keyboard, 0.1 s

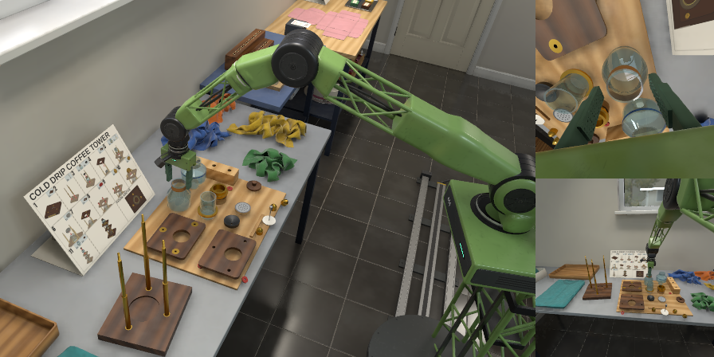R -198 1074 1270, 0 100 0, -90 0 43, 69. Base. Camera 1189, 7 63 78, 99 -10 0

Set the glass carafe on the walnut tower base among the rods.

> f1
